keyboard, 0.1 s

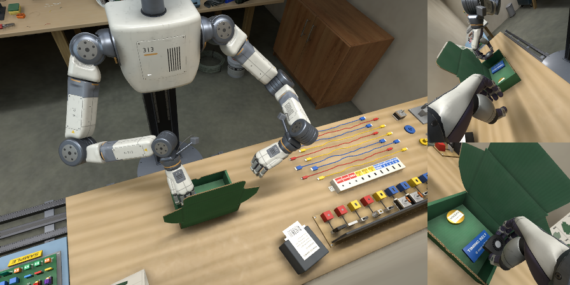R -45 884 400, 0 100 0, 52 0 -85, 43, tips 15 18 124, 21 76 126, 4 75 126, -12 69 122, -27 71 109. L 239 845 501, 0 100 0, 94 0 35, 23, tips 15 -28 124, 21 -65 125, 4 -66 125, -13 -66 122, -27 -69 110. Base. Camera 1002, 5 81 58, 100 -7 0

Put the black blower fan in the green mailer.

R> d20 f3 w7 x15
